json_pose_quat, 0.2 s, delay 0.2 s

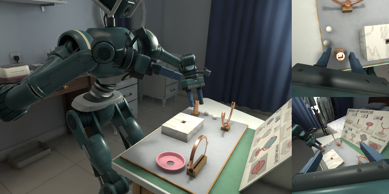R 439 -163 289, 51 78 -36, 85 -53 5, 110. L 410 172 76, 35 -13 -93, -33 -94 0, 52. Base. Camera 755 -698 429, -56 75 -34, 80 60 1
{"right": {"position": [0.439, -0.163, 0.289], "rotation": [0.258, -0.715, -0.411, -0.503], "gripper": 0.110}, "left": {"position": [0.410, 0.172, 0.076], "rotation": [0.034, 0.968, -0.163, 0.188], "gripper": 0.052}, "base": [0.000, 0.000, 0.000]}

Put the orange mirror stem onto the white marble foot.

{"left": {"position": [0.411, 0.172, 0.073], "rotation": [0.034, 0.968, -0.162, 0.187], "gripper": 0.035}}
